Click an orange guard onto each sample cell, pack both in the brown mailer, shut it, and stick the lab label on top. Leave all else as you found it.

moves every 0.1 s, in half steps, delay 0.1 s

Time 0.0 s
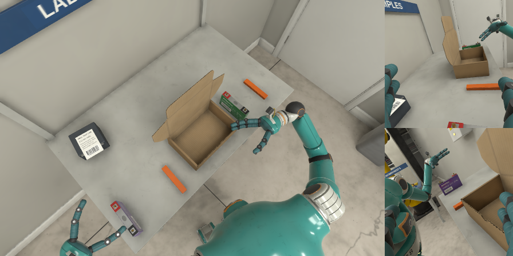C568 R560706322412507454461542582126t500425646i512574647m488574647e655749309 L439695251553507585580531448126t500575645i512426647m488426647e451749181

hold
R500492500 L500494500
R501476498502500501500e507470500 L501478498502500501500e498488518
R501458498e512446496 L502458497e501474529
R501444498503500502500e510434495 L502444497502500501500e499458528
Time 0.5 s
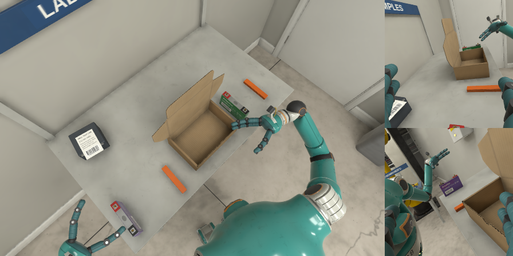C568 R560702322412507454461541582126t500425646i512574647m488574647e655746310 L439691251553506585579532448126t500575645i512426647m488426647e450748182

R501440498e507436497 L501442498502500501500e497452520
R501444498e503440495 L501446498e499452513
R501456498e502446489 L501456498e505456508
R500464500e499452486 L500464500e509460505
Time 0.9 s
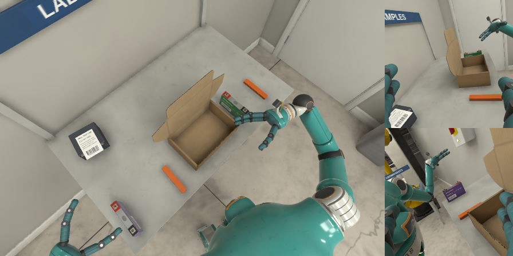C568 R561690322412507454460540583126t500425646i512574647m488574647e657732309 L439679250553505585579533449126t500575645i512426647m488426647e450738187

R500468500e498452485 L499466502e508460502
R499478502498500499500e495458481 L498476503498500499500e513462498
R497498505497500498500e495472481 L496494507495500497500e515474495
R497510505497500498500e497490489 L499508506e509490494
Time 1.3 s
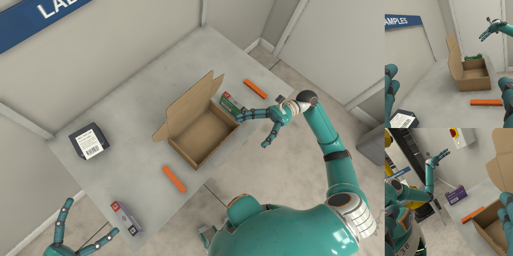C568 R561683322412507454460541582126t500425646i512574647m488574647e656722306 L439672251553505585579532448126t500575645i512426647m488426647e452729188

Re499502497
hold
hold
hold
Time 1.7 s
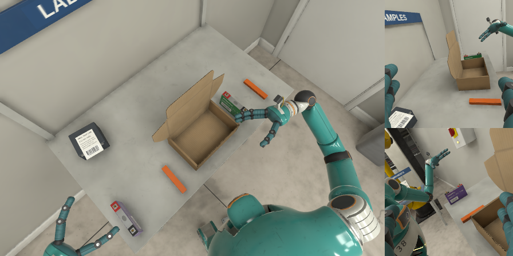C568 R560685322412507454460542581126t500425646i512574647m488574647e656721304 L439674252553506585580531448126t500575645i512426647m488426647e453728187

B500499501
B500496502
L500498500 B500492504
B500488507
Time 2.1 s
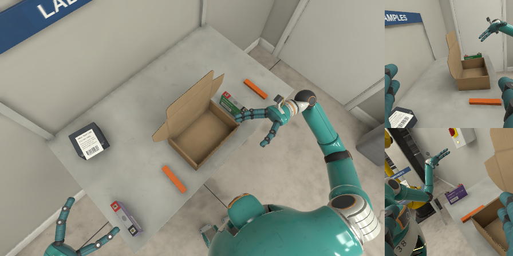C568 R560685322412507453460542581126t500425646i512574647m488574647e656721305 L439674251553506585580531448126t500575645i512426647m488426647e454728187

B500485510
B500481512
B500477513
B500474515
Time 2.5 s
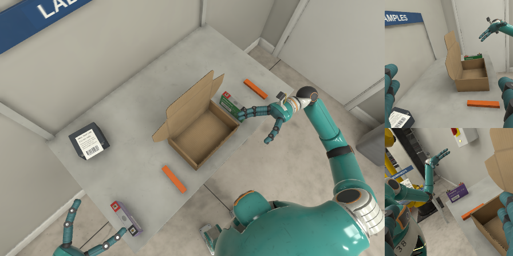C568 R564685325413507451458542580126t500425646i512574647m488574647e660721310 L445674250550506586581531451126t500575645i512426647m488426647e460728186

B501472517
B501469518
B501467519
B500465521
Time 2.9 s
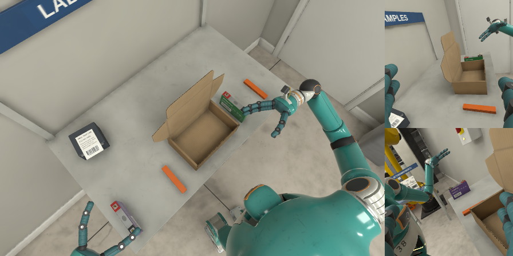C568 R570685331416507446454542578126t500425646i512574647m488574647e666721319 L455673250545506589584531455126t500575645i512426647m488426647e473728186

B500464522
B501462522
B501461523
B501461523
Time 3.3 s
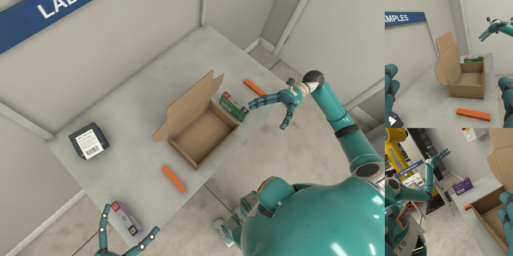C568 R577685337420507441449542575126t500425646i512574647m488574647e674721332 L468673249539506592587531461126t500575645i512426647m488426647e489728187

B501462523
B501462523
B501463523
B500464521
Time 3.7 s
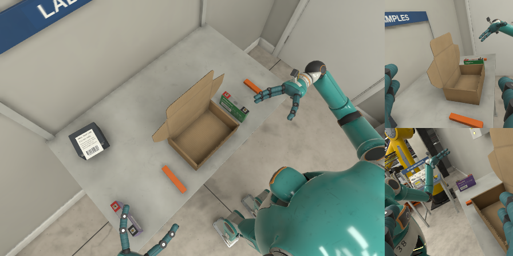C568 R584685345424507435443542571126t500425646i512574647m488574647e680721347 L481673249533506594589531467126t500575645i512426647m488426647e507728189

B500465520
B500467519
B501470518
B501473517
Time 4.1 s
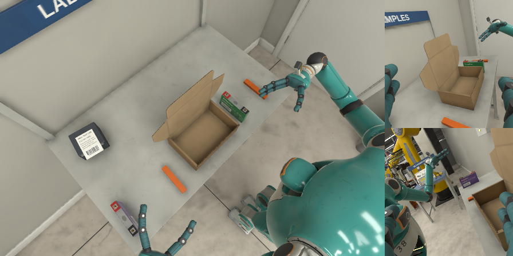C568 R590685353428507431439542567126t500425646i512574647m488574647e686721360 L493673251527506596591531472126t500575645i512426647m488426647e523728192

B500475515
B500478513
B500482510
B500486508
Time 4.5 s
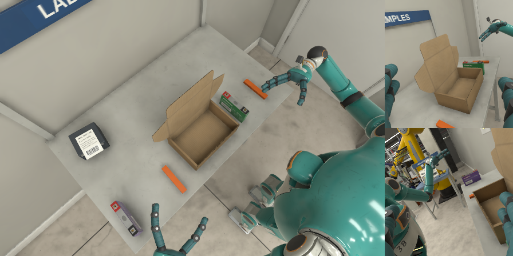C568 R593685358431507428436542565126t500425646i512574647m488574647e689721371 L501673252523506597592531476126t500575645i512426647m488426647e534728195

B500490506
B500493505
hold
hold
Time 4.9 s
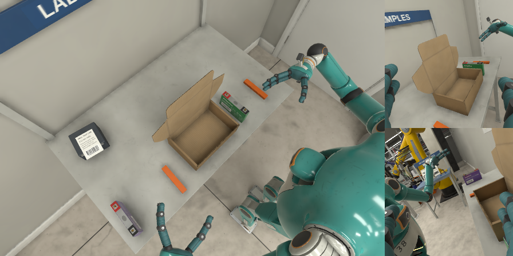C568 R595685360432507427435542564126t500425646i512574647m488574647e691721375 L504673253521506598593531478126t500575645i512426647m488426647e539728196

hold
R478490508492506499500t500503500i500497500m500497500 L497504525489504493500t500497500i500504500m500504500
R455480518484512500500t500512500i500489500m500489500 L500506557476506483500t500488500i500512500m500512500
R427470531476520499500i500488500m500488500 L502512588461506475500t500488500i500512500m500512500
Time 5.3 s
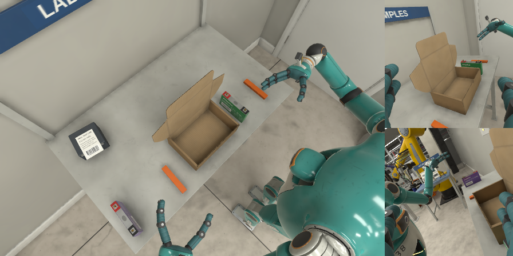C568 R591683361430504428437545564126t500427646i512572647m488572647e690721375 L503674256523511597593526474126t500573646i512429647m488429647e538727196

R406462540468526498500t500510499i500489499m500489499 L502520611446502469500t500490500i500511500m500511500
R389454554459532500500t500507499i500490499m500490499 L504532620434494466500t500493500i500510500m500510500
R379448567456538502500t500506500i500489500m500489500 L505544617425482468500t500494500i500504500m500504500
R378446578454544504500t500506500i500488500m500488500 L499556601425470474500t500494500i500504500m500504500
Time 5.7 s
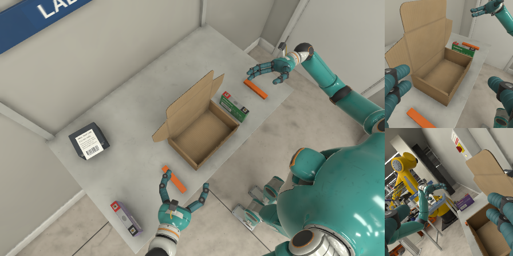C568 R570675371418488445450561561099t500440645i512556646m488556646e678721377 L504680279529544585596491472100t500560646i512443647m488443647e527714197

R384446589455548508500t500506500i500487500m500487500 L490564580426458482500t500502500i500503500m500503500e450412530
R396442600454552516500t500508500i500488500m500488500 L478572556431446491500t500491501i500512500m500512500e461426534
R412438607456554522500t500508500i500488500m500488500 L469578538438440499500t500498500i500501500m500501500e468440536
R446440605463552527500t500509500i500488500m500488500 L463582517448440506500t500489500i500507500m500507500e478464530
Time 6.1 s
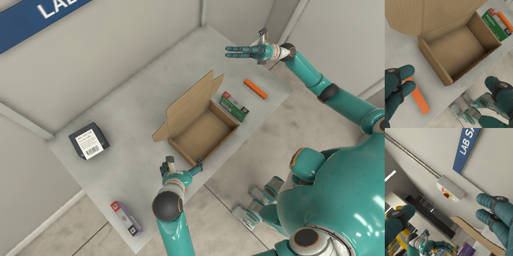C568 R546662392407468483464577553077t500448646i512542647m488542647e662718378 L501696294512580558596475514087t500554647i512450647m488450647e516695203

R477444601470550532500t500509500i500495500m500495500 L460582504458442511500t500502499i500495500m500495500
R507456605475548530500t500509500i500495500m500495500e502458524 L463586496466448512500
R541486621479548525500t500509500i500496500m500496500e527462527 L468602490473456514500
R562504630485556517500t500501500i500498500m500498500e530472522 L477602488482468512500
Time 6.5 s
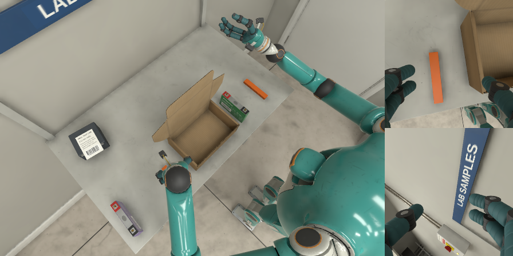C568 R543651415417450523465580549058t500459646i512534647m488534647e655713380 L492715294488594531582492557089t500554646i512447647m488447647e512690209

R557504618493566513500t500510498i500490498m500490498e507478515 L490586488491482508500
R552474584507568515500t500505500i500499500m500499500 L498554491497492505500
R552444530528556521500t500505500 L501526494
R554422487544544526500t500502501e475492497
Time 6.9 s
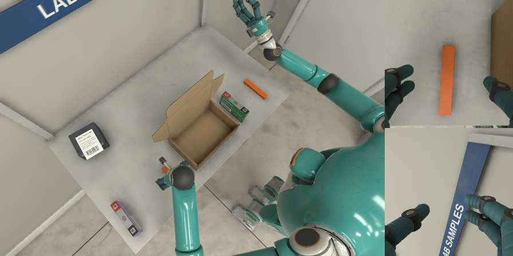C568 R556648437442440555480576562045t500466645i512528646m488528646e657708383 L490731292479595523574500567091t500555646i512446647m488446647e514696208

R559414452556534534500e486478509
R565412419567526541500e493470513
R556430391573514539500e496468514
R543446372576504531500e497460515
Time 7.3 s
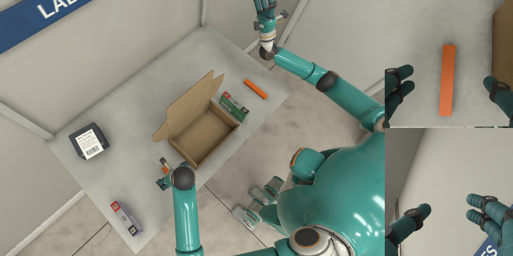C568 R570629424473409531483537591046t500468646i512531647m488531647e654705384 L490732292479595523575500567091t500555646i512446647m488446647e514697208

R515478362580498513500e501454517 L500500500
R482508357585494493500e504444520
R469538366587494484500e508440522
R472562376589494480500
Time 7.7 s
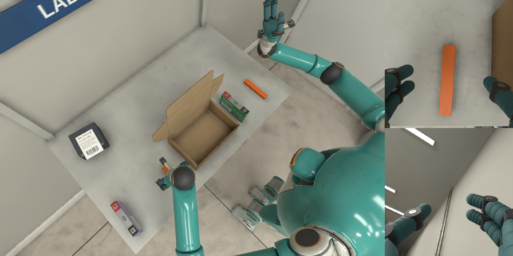C568 R571626393478406474479478595046t500468646i512531647m488531647e654695388 L490731292479595523575500567091t500555646i512446647m488446647e515696208

R486586390592496480500
R501600409593496481500
R508620434593496479500
R508638455594496476500
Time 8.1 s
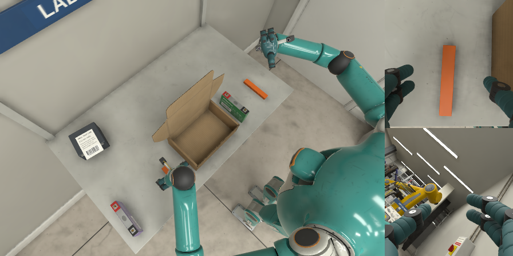C568 R569646370469446422469427562046t500468646i512531647m488531647e657683392 L490731292479595523575500567091t500555646i512446647m488446647e514696208

R506648479590498474500
R505650503587500474500
R516646523583496472500
R530640535580490471500
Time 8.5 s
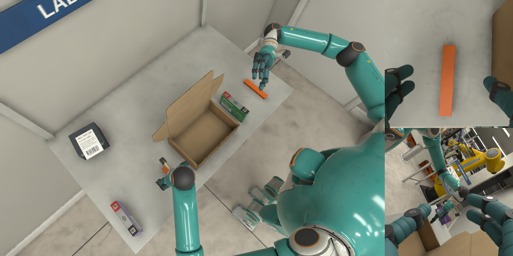C568 R570679367466511407453412507046t500468646i512531647m488531647e660673393 L490731292479595523575500567091t500555646i512446647m488446647e514697208

R545632549577486468500
R555624561574484464500
R560616575573484459500e484460493
R561608585571484458500e478464492
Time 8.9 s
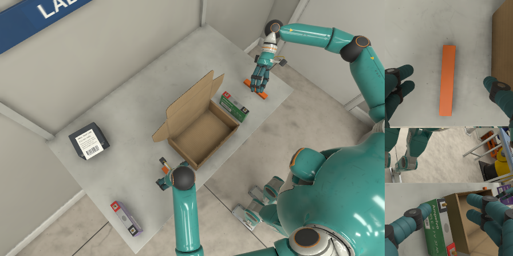C568 R581709379485565426435437458046t500468646i512531647m488531647e659665393 L490731292479595523575500567091t500555646i512446647m488446647e514696208

R553590588568486460500
R546578586564488461500
R534550570553492470500
R522534552539494479500
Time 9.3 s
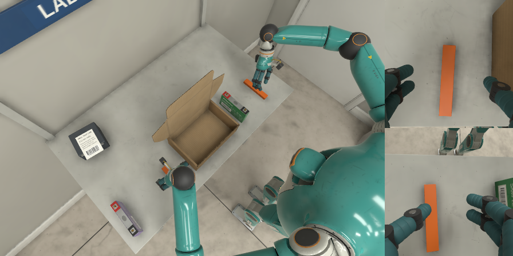C568 R593728398514592464428484432046t500468646i512531647m488531647e653659391 L490731292479595523575500567091t500555646i512446647m488446647e514697208

R511520530524496485500
R503508510
R500502500503500500500
hold
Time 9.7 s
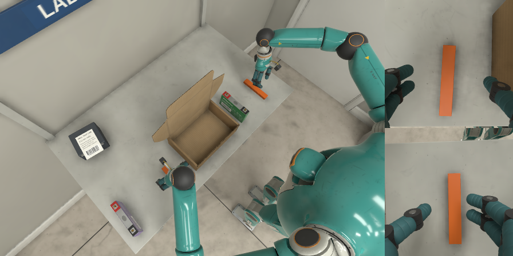C568 R596731404522595478429500429046t500468646i512531647m488531647e650658390 L489731292479595523575500567091t500555646i512446647m488446647e514696208

hold
R496514495508502507500t500502500i500498500m500498500 Lt500496500i500501500m500501500
R494530492515504516500t500503500 Lt500487500i500509500m500509500
R497538490520504522500t500513497i500491498m500491498 Lt500486500i500511500m500511500
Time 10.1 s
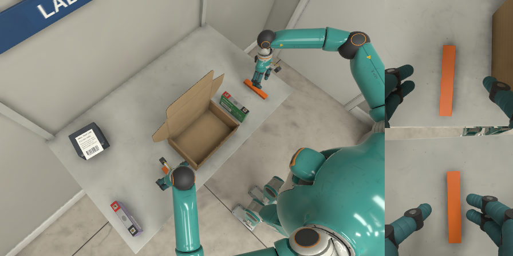C568 R595733403518597482429501430044t500469646i512530647m488530647e652658391 L489731292479595523575500567089t500553646i512447647m488447647e515696208

R497538490520504522500t500503500i500498500m500498500 Lt500491500i500511500m500511500
R497536493515502516500t500511497i500491498m500491498 Li500509500m500509500
R496536495509500511500t500497501i500501501m500501501 Lt500498500i500504500m500504500
R497536497505500506500 Lt500506500i500500499m500500499
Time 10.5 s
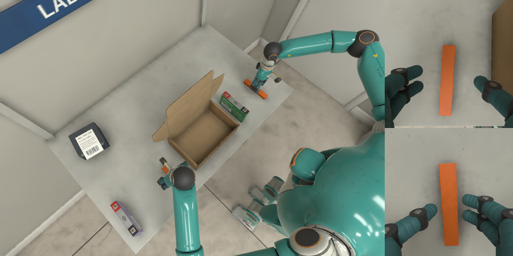C568 R594741402505600495427500431028t500478644i512524645m488524645e659657392 L490731292479595523575500567066t500542646i512459647m488459647e515696208

R500534500i500503501m500503501 Lt500496499i500508499m500508499
R500520500500500500500 Lt500497500i500502500m500502500
Lt500491499i500505500m500505500
Lt500499500i500499500m500499500
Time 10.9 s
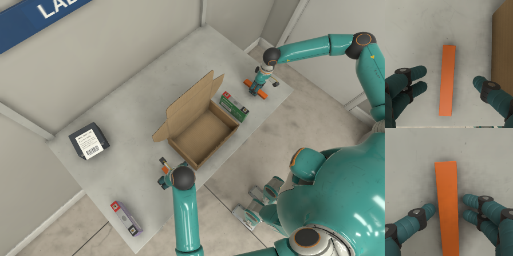C568 R594747402503600496427500432035t500474645i512526646m488526646e660660393 L490731292479595523575500567059t500540645i512463646m488463646e514696208

Rt500504500i500496500m500496500 Li500499500m500499500
Rt500510500i500489500m500489500
Rt500507498i500495499m500495499 Lt500501500
Rt500502500i500498500m500498500
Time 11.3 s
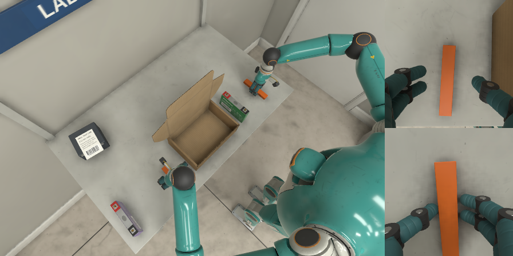C568 R594747402503600496427500432024t500479645i512520647m488520647e660660393 L490731292479595523575500567059t500539645i512463646m488463646e515696208

Rt500504499i500497499m500497499
Rt500515495i500487496m500487496
Rt500525488i500479492m500480492
Rt500527486i500478491m500478491
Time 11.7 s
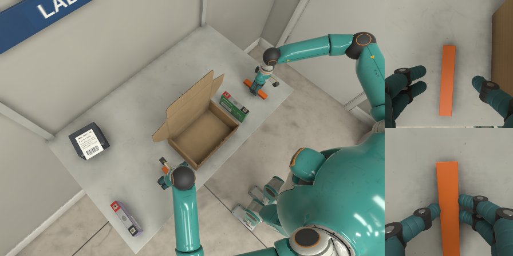C568 R594747402503600496427500432020t500481645i512519646m488518646e660660393 L490731292479595523575500567059t500539645i512463646m488463646e514696208

hold
Rt500526487i500478491
Rm500478491
hold
L500502500499500498500t500496500i500504500m500504500
L500514500491500492500t500488500i500511500m500511500
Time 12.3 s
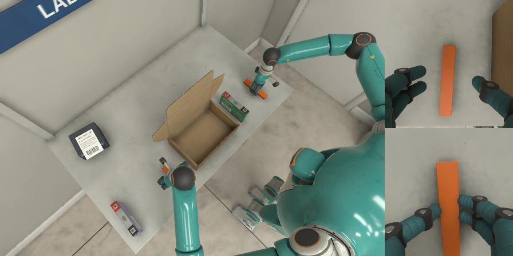C568 R594747402503600496427500432019t500482644i512518646m488518646e660660393 L490731292479595523575500567059t500539645i512463646m488463646e515696208

L498528501483500485500t500493499i500505499m500505499
L496536501479502481500t500498500i500502500m500502500
L497538503478502479500t500498500i500502500m500502500
L498536501482502484500t500487498i500510499m500510499
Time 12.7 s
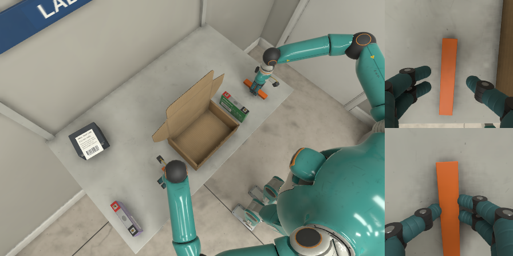C568 R594747402504600496427500432019t500482644i512518646m488518646e660660393 L489737292491599511575500566046t500532645i512469646m488469646e513697214

L500536500490500490500t500497500i500503500m500503500
L500536500495500497500t500494499i500505499m500505499
L500534500t500503501i500499501m500499501
L500520500
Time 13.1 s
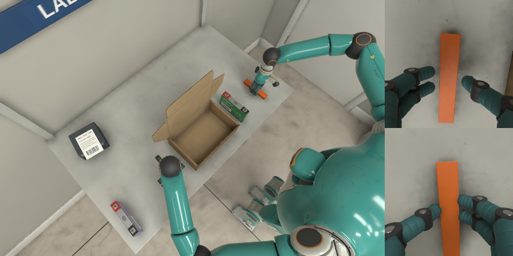C568 R594747402503600496427500432019t500482644i512518646m488518646e660660393 L489745292497600504575500566033t500525644i512475646m488475646e513699219

hold
hold
Lt500496500i500504500m500504500
Lt500489500i500512500m500512500
Lt500493498i500506498m500506498
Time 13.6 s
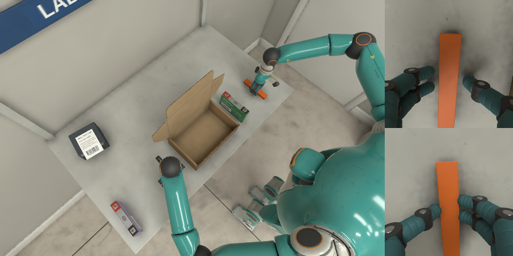C568 R594747402503600496427500432019t500482644i512518646m488518646e660660393 L489747292497600504575500566035t500526645i512474647m488474647e513700219

Lt500499500i500503500m500503500
Lt500496499i500504499m500504499
Lt500485495i500512497m500512497
Lt500475489i500520492m500520492
